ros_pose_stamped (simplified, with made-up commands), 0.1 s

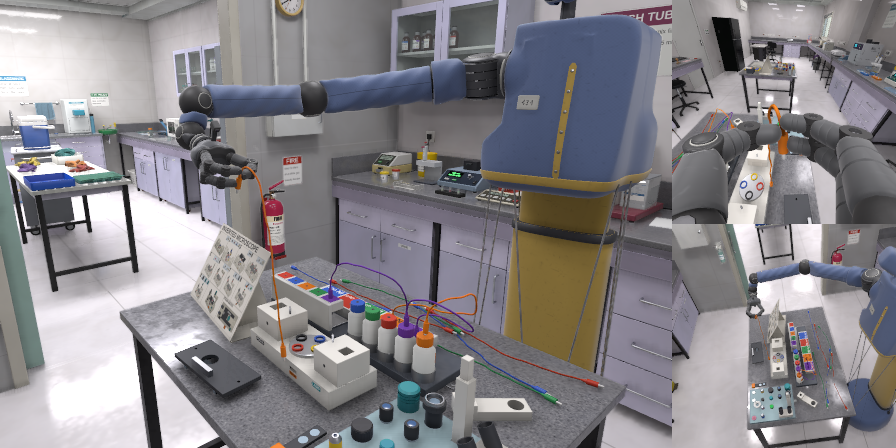R 906 -429 502, 11 95 -31, 99 -12 -1, 2, tips 0 -15 158, 15 5 160, -15 14 162. Base. Camera 1550 465 690, -71 -65 -27, -67 74 -1
pose: {position: {x: 0.9062, y: -0.4293, z: 0.5018}, orientation: {x: -0.606, y: -0.535, z: -0.438, w: 0.394}}
gripper: {position: 0.0017}
thumb: {thumb_x: 0.0000, thumb_y: -0.0147, thumb_z: 0.1581}
index: {index_x: 0.0152, index_y: 0.0046, index_z: 0.1604}
middle: {middle_x: -0.0152, middle_y: 0.0143, middle_z: 0.1616}
base: {forward: 0.0000, left: 0.0000, turn_left: 0.000}

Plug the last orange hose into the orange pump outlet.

pose: {position: {x: 0.9049, y: -0.4310, z: 0.5067}, orientation: {x: -0.605, y: -0.498, z: -0.477, w: 0.398}}
gripper: {position: 0.0000}
thumb: {thumb_x: 0.0000, thumb_y: -0.0078, thumb_z: 0.1548}
index: {index_x: 0.0152, index_y: -0.0011, index_z: 0.1565}
middle: {middle_x: -0.0152, middle_y: 0.0058, middle_z: 0.1572}
base: {forward: 0.0001, left: 0.0000, turn_left: 0.000}
